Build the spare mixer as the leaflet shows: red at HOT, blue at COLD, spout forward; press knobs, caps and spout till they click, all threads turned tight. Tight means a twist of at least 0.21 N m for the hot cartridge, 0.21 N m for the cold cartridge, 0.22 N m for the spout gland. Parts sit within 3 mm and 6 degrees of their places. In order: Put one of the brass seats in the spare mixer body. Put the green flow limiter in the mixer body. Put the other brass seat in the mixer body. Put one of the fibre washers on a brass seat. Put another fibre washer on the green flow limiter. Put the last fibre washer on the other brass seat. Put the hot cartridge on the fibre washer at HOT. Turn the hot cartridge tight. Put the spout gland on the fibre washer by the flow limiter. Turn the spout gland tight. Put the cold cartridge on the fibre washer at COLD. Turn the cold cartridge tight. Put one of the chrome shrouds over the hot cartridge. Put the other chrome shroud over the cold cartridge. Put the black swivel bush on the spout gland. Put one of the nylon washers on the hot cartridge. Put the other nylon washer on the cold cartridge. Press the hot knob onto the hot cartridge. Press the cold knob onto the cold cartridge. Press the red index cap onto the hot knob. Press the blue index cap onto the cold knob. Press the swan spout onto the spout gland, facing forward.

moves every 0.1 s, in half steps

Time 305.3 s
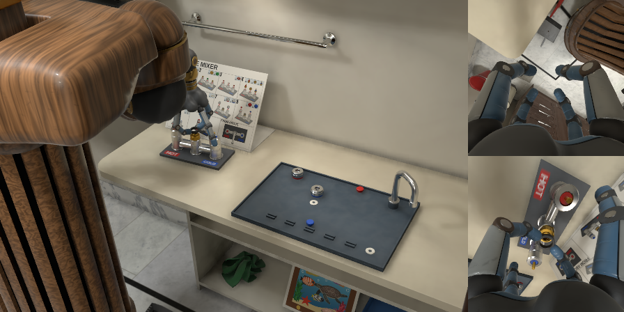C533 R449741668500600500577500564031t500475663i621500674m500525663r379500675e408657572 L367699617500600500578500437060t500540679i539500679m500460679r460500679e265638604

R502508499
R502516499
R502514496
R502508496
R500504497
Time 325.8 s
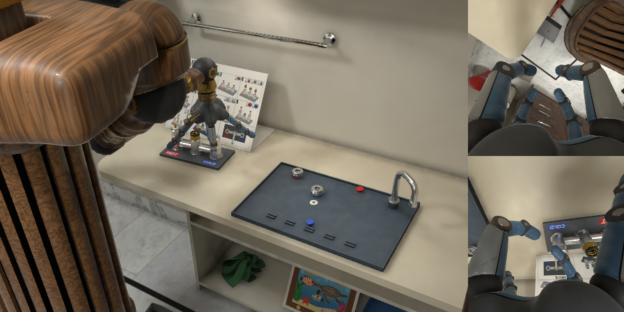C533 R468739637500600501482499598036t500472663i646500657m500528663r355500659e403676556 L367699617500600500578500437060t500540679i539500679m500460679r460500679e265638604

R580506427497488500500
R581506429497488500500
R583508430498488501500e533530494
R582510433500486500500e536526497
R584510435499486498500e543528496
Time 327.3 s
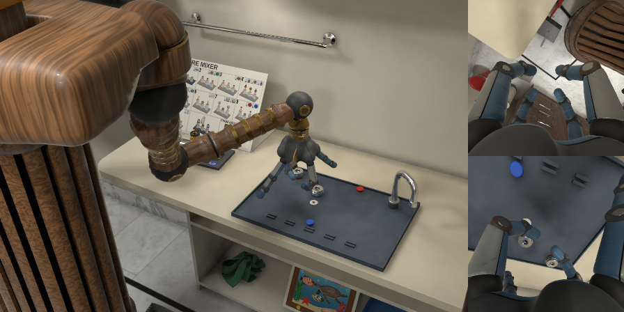C533 R539751589499600500447500585036t500472663i646500657m500528663r355500659e443698551 L367699617500600500578500437060t500540679i539500679m500460679r460500679e265638603

R565516463502490499500e549506497
R549514471500492497500e536504497
R532514479
R517512489502498499500
R505508496
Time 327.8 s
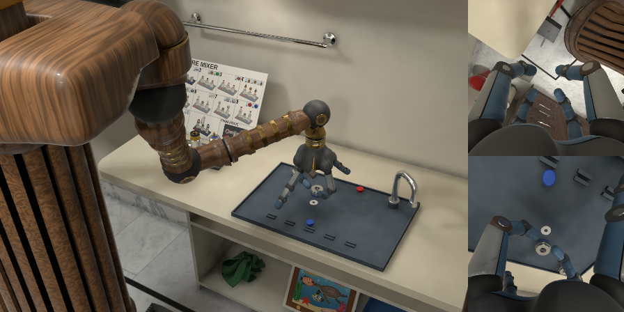C533 R549755584500600500442500582036t500472663i646500657m500528663r355500659e452700550 L367699617500600500578500437060t500540679i539500679m500460679r460500679e265638603

R500504497
R500502497
hold
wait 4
R500500500
hold
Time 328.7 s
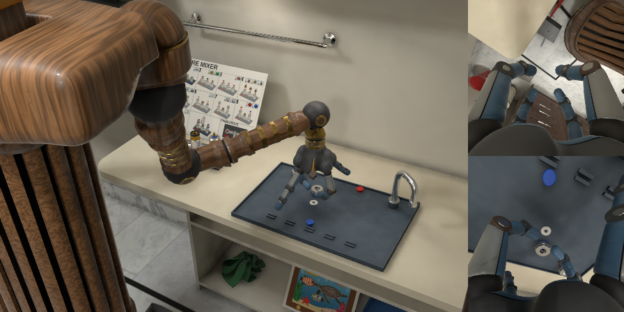C533 R549755584500600500443500582036t500472663i646500657m500528663r355500659e452700550 L367699617500600500578500437060t500540679i539500679m500460679r460500679e265638603

hold
hold
R500510497
R502522499
R502530499
R500530497500500500500
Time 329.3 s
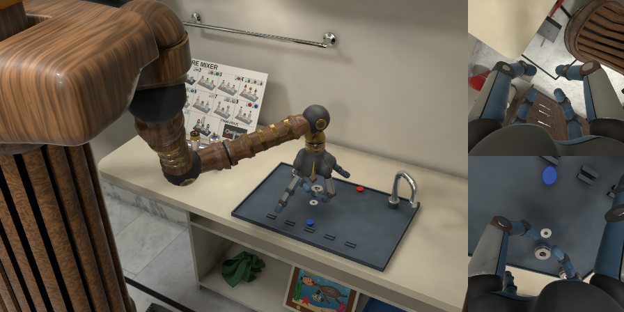C533 R549759584500600500443500582036t500472663i646500657m500528663r355500659e452701549 L367699617500600500578500437060t500540679i539500679m500460679r460500679e265638603

R500528497
R500524497
R500518497
R499512498e498498504
R502506499
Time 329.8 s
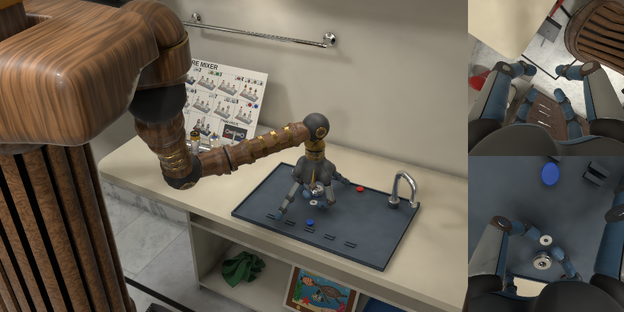C533 R549765584500600500443500582036t500472663i646500657m500528663r355500659e452702547 L367699617500600500578500437060t500540679i539500679m500460679r460500679e265638603

R502502499
hold
hold
Rt500505500m500495500
R500502497t500511500m500489500
Rt500512500m500488500
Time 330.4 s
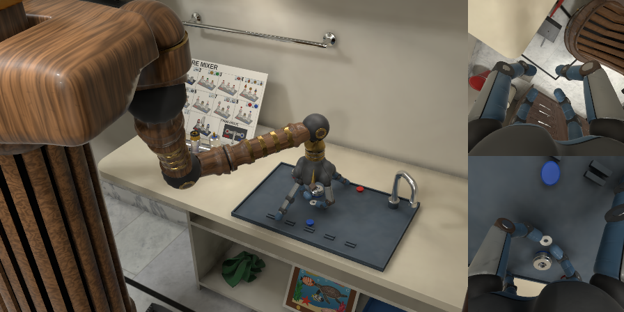C533 R549766584500600500442500582022t500480663i646500657m500521663r355500659e452702547 L367699617500600500578500437060t500540679i539500679m500460679r460500679e265638603

Rt500505500m500495500
Rt500501499i498500501m500497498r500500499
R502504499t500502497i494500505m500495496r504500504
Ri493500506r507500506
Rt500503498i492500506r507500505
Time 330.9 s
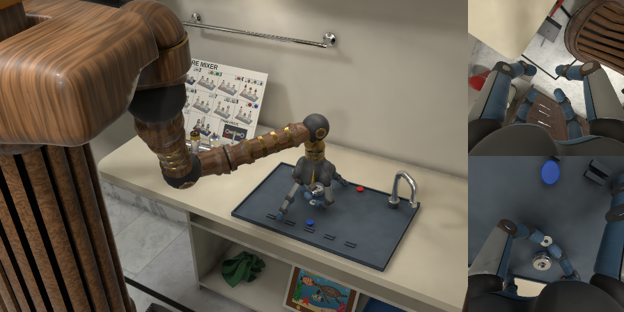C533 R549766584500600500442500582018t500481662i640500662m500519662r360500663e452702547 L367699617500600500578500437060t500540679i539500679m500460679r460500679e265638603

Ri492500506r506500505
Ri492500506r506500504
R500500497i492500506r508500506
R500496497
R500490497500502500500
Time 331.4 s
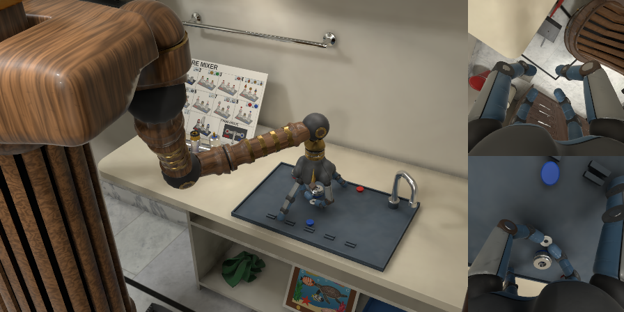C533 R549765584500600500443500582018t500481662i635500666m500519662r365500667e452702547 L367699617500600500578500437060t500540679i539500679m500460679r460500679e265638603

R500482497500504500500i492500505r505500503
R500474500500506500500i493500504
R489468509500508500500i494500504r502500501
R475464520500512500500i494500503r505500503
R456468538500514500500e468478524
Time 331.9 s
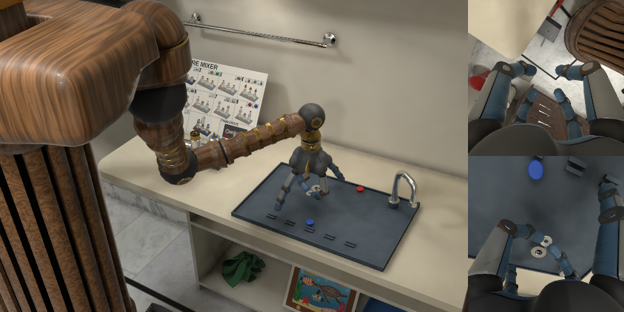C533 R545757588500600500450500586018t500481662i624500673m500519662r372500671e449700550 L367699617500600500578500437060t500540679i539500679m500460679r460500679e265638603

R442472552500516500500e457474527
R431474564498518501500i498500501r503500502e452472526
R425474566498520501500e452470526
R423474567501520502500e451468525
R423474567501520502500e452466523
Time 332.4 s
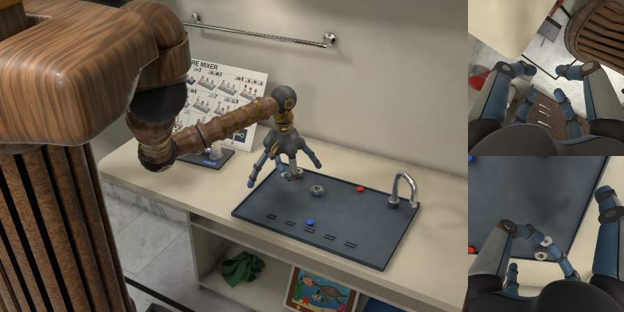C533 R525750606500600500466500594018t500481662i621500674m500519662r376500674e435693556 L367699617500600500578500437060t500540679i539500679m500460679r460500679e265638603

R425474569498522501500e456464522
R425474569498520501500e456464522
R423476567501520502500e458462521
R422476569501520502500e460462520
R423474570500520500500e464460522
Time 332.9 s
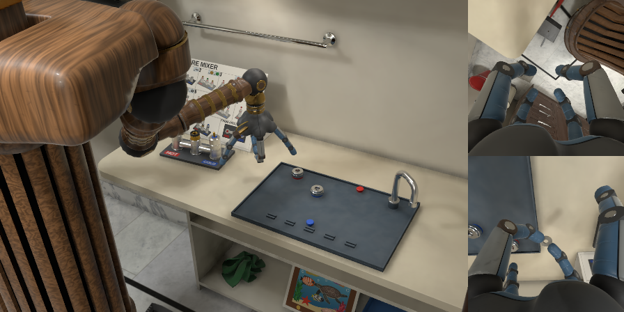C533 R503744626500600500486500599018t500481662i621500674m500519662r376500674e423683561 L367699617500600500578500437060t500540679i539500679m500460679r460500679e265638603

R425476569500520500500e465460521
R423474567501520502500e470458520
R422476569500520500500e472458520
R423476567500520500500e476456522
R423478567501520502500e481456521
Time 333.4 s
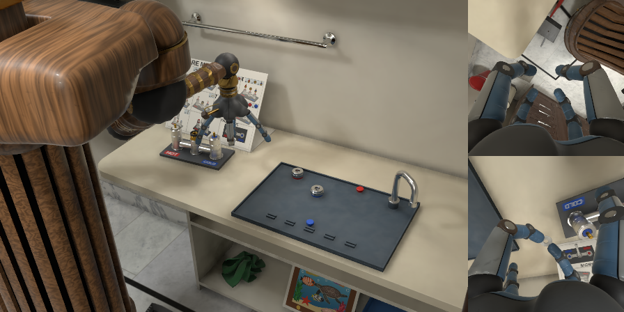C533 R482738645500600499506501600018t500481662i621500674m500519662r376500674e414672566 L367699617500600500578500437060t500540679i539500679m500460679r460500679e265638603

R430478562503520500500e487462519
R437482556502516499500e491466518
R452488542501512502500
R466494531501510502500
R481500518503506500500
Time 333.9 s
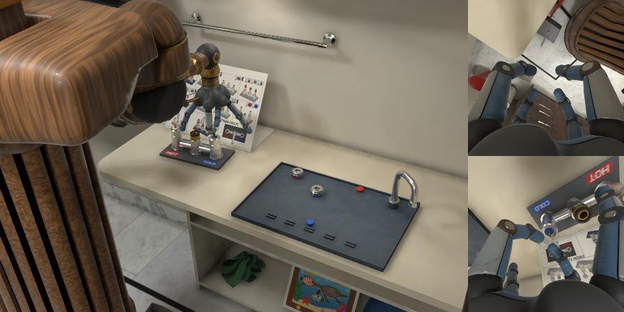C533 R468735658500600499520501598018t500482662i621500674m500519662r376500674e411664570 L367699617500600500578500437060t500540679i539500679m500460679r460500679e265638604

R491504505
R499506498501502502500
R500502497
hold
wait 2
R502502496m502495498r499500499
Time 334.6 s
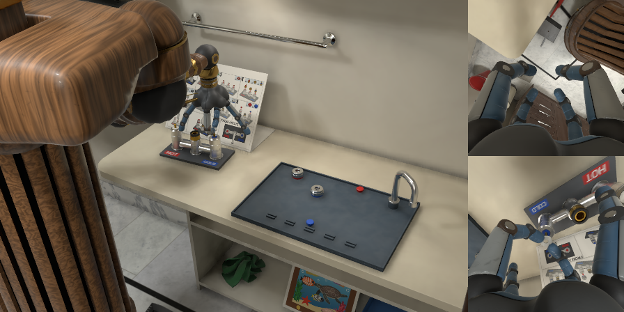C533 R467736659500600500521500598018t500482662i621500674m500519662r376500674e411664570 L367699617500600500578500437060t500540679i539500679m500460679r460500679e265638604

R502506496
R500508497
R502508499m500495497r502500501
R502506499
R500506497
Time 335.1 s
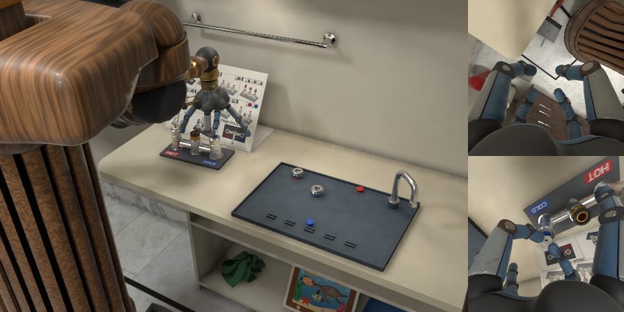C533 R467738659500600500521500598018t500481662i621500674m501519663r377500674e412665570 L367699617500600500578500437060t500540679i539500679m500460679r460500679e265638604

R500504497
R500502497
hold
hold
hold
R500506497
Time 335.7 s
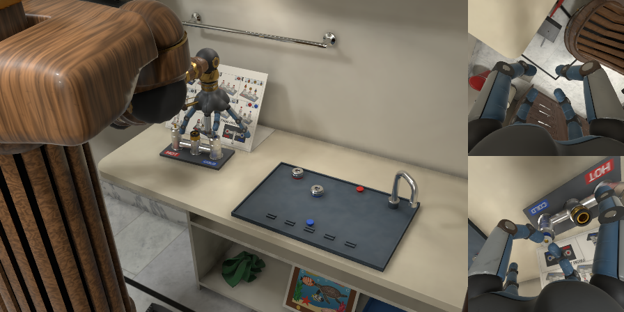C533 R467739659500600500521500598018t500482662i621500674m501519663r377500674e412665570 L367699617500600500578500437060t500540679i539500679m500460679r460500679e265638604

R500514497
R500514497
R502510496
hold
hold
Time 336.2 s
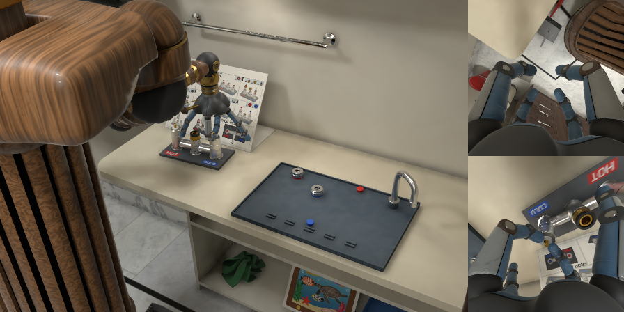C533 R467742659500600500521500598018t500482662i621500674m501519663r377500674e413666569 L367699617500600500578500437060t500540679i539500679m500460679r460500679e265638604

R500498497
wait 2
Rt500502499m500497498
Rt500501500m500499500
Rt500499500m500501500
Rt500498500m500502500
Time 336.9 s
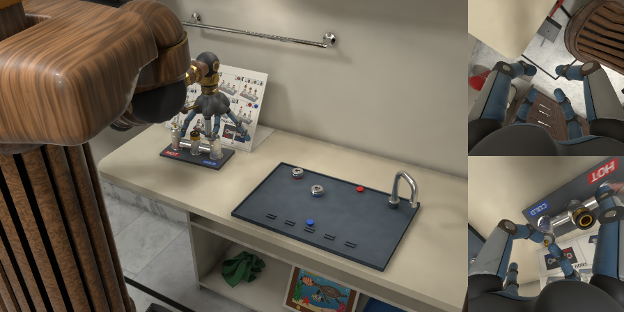C533 R467742659500600500521500598018t500481663i621500674m500519664r377500674e413666569 L367699617500600500578500437060t500540679i539500679m500460679r460500679e265638604

Rt500497500m500503500
Rt500494500i509500495m500507500r491500495
Rt500493500i516500490m500507500r484500490
Ri518500488r485500490
Ri514500490r490500492
